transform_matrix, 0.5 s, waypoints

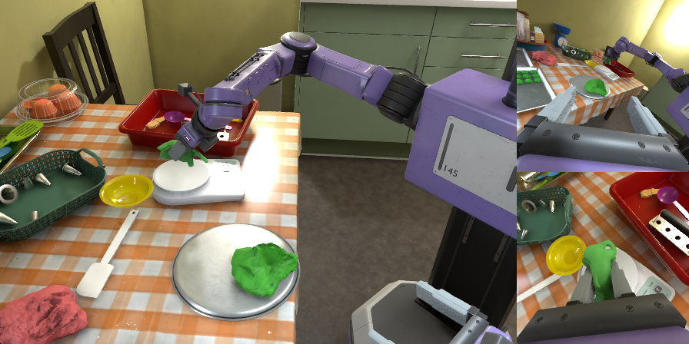R 516 -531 115, 19 -61 -77, -95 -31 0, 31. L 565 115 190, -2 -99 -13, -98 0 18, 94. Camera 969 287 712, -53 -62 -58, -76 64 1
right matrix: 0.236 -0.952 0.195 0.516 -0.732 -0.306 -0.608 -0.531 0.639 0.001 -0.769 0.115; gripper: 0.031
left matrix: 0.178 -0.984 -0.020 0.565 -0.135 -0.004 -0.991 0.115 0.975 0.179 -0.134 0.190; gripper: 0.094

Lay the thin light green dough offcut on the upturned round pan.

right matrix: 0.232 -0.954 0.191 0.517 -0.734 -0.301 -0.609 -0.531 0.638 0.001 -0.770 0.118; gripper: 0.024
